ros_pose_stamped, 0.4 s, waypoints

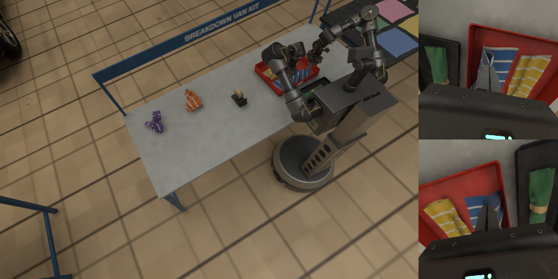R 453 -150 108, 1 0 -100, -100 -4 -1, 2. L 446 69 118, 1 0 -100, 100 3 1, 1. Base. Camera -370 970 1407, 44 -12 -89, -44 -90 -9
right_pose: {position: {x: 0.4531, y: -0.1495, z: 0.1080}, orientation: {x: -0.720, y: 0.694, z: -0.004, w: 0.006}}
right_gripper: {position: 0.0021}
left_pose: {position: {x: 0.4456, y: 0.0688, z: 0.1176}, orientation: {x: 0.695, y: 0.719, z: 0.004, w: 0.006}}
left_gripper: {position: 0.0010}
base: {forward: 0.0000, left: 0.0000, turn_left: 0.000}

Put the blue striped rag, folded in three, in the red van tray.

right_pose: {position: {x: 0.4923, y: -0.1457, z: 0.0655}, orientation: {x: -0.708, y: 0.702, z: 0.056, w: -0.056}}
right_gripper: {position: 0.0055}
left_pose: {position: {x: 0.4893, y: 0.0734, z: 0.0715}, orientation: {x: 0.702, y: 0.708, z: -0.059, w: -0.056}}
left_gripper: {position: 0.0000}
base: {forward: 0.0000, left: 0.0000, turn_left: -0.001}
